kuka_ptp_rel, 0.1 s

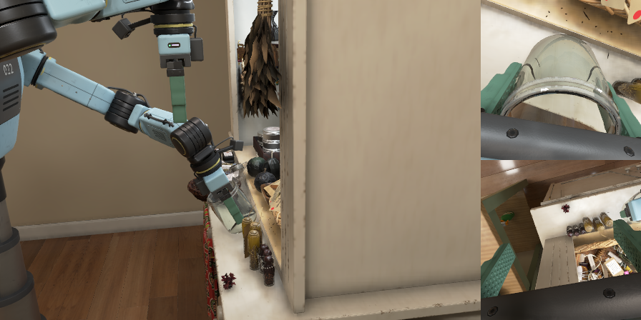R joints 108 42 -92 99 -75 98 -122, 445 -197 338, 0 0 -100, 0 100 0, 110. L joints 57 8 -74 74 32 -81 -110, 549 20 43, 43 6 -90, 11 -99 -1, 83. Torso joints 359. Camera 460 -959 485, 11 95 -31, 99 -12 -4

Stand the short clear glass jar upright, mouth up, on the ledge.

L: PTP_REL {A1 0.67, A2 -1.18, A3 1.28, A4 -3.43, A5 3.63, A6 -0.96, A7 -2.97}
L: GRIP(73.5)
